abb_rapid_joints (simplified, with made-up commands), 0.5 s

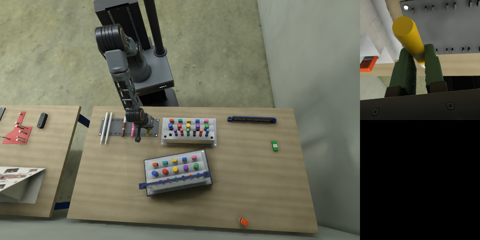R joints 6 26 124 14 34 -2, 422 -15 961, -3 14 -99, -29 -95 -12, 15. Torso joints 590. Base. Camera 834 122 1934, -38 4 -92, 26 96 -6
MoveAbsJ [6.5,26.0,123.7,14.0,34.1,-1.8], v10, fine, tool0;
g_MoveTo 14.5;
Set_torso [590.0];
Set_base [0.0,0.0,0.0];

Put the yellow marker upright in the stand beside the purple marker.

MoveAbsJ [2.9,15.0,133.7,24.7,13.7,-10.1], v100, fine, tool0;
g_MoveTo 0.5;
Set_base [0.1,0.0,0.0];
